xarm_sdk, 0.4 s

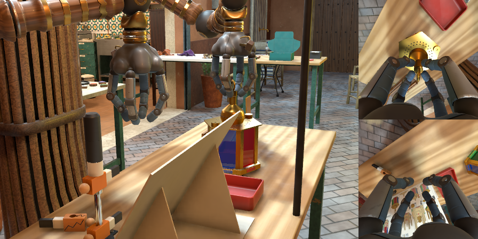R 503 -278 238, 0 0 -100, 96 29 0, 40, tips 0 -30 179, 30 0 179, 0 30 179, -30 0 179. L 638 61 252, 0 0 -100, -4 -100 0, 30, tips 0 25 178, 25 0 179, 1 -25 179, -25 0 179. Base. Camera 1033 -1124 474, -43 87 -24, 90 44 -2
right.set_servo_cartesian([502.9, -278.0, 237.8, 180.0, -0.1, 106.6])
right.set_gripper_position(172)
right.move_thumb(0.0, -29.5, 179.2)
right.move_index(30.0, 0.3, 178.6)
right.move_middle(0.1, 29.6, 178.8)
right.move_ring(-29.8, 0.1, 178.7)
left.set_servo_cartesian([638.1, 61.0, 251.9, 180.0, -0.1, -2.4])
left.set_gripper_position(132)
left.move_thumb(0.0, 24.9, 178.4)
left.move_index(25.4, 0.3, 179.1)
left.move_middle(0.5, -25.1, 179.0)
left.move_ring(-25.0, -0.3, 179.0)
base.move(0.0, 0.0, 0.0)

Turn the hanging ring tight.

right.set_servo_cartesian([502.7, -278.0, 237.8, 179.9, -0.1, 106.6])
right.set_gripper_position(173)
right.move_thumb(0.0, -29.6, 179.2)
right.move_index(30.2, 0.3, 178.6)
right.move_middle(0.0, 29.5, 178.9)
right.move_ring(-29.3, 0.1, 178.7)
left.set_servo_cartesian([638.1, 61.2, 252.2, 180.0, -0.1, -2.9])
left.set_gripper_position(35)
left.move_thumb(0.0, 19.0, 178.8)
left.move_index(18.3, 0.3, 179.3)
left.move_middle(0.3, -18.3, 179.1)
left.move_ring(-18.1, -0.3, 179.2)
base.move(0.1, 0.0, 0.0)
